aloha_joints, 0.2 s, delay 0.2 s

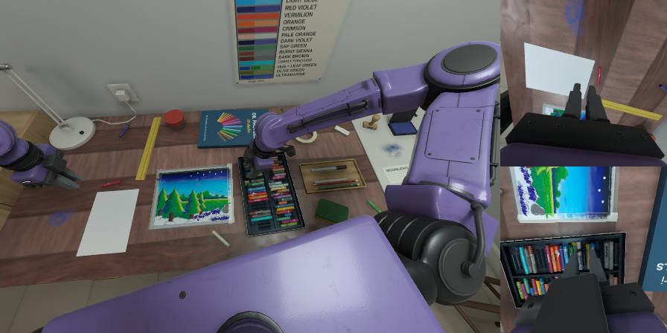R joints 115 44 48 125 -69 -54 -3, 397 -111 64, 2 25 -97, 100 -4 1, 22. L joints 109 77 69 104 -54 -104 -40, 474 403 143, 0 0 -100, 99 -15 0, 14. Torso joints 687. Base. Head -17 61. Camera 113 -19 635, 47 -14 -87, -29 -96 0
[1.902, 1.348, 1.196, 1.813, -0.946, -1.811, -0.701, 0.15, 2.010, 0.776, 0.836, 2.174, -1.207, -0.950, -0.050, 0.23, 0.687, 0.000, 0.000, 0.000, -0.294, 1.063]

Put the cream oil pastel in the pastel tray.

[1.902, 1.349, 1.196, 1.814, -0.947, -1.810, -0.701, 0.15, 1.957, 0.572, 0.997, 2.182, -1.040, -1.152, -0.506, 0.66, 0.688, 0.000, 0.000, 0.000, -0.293, 1.062]
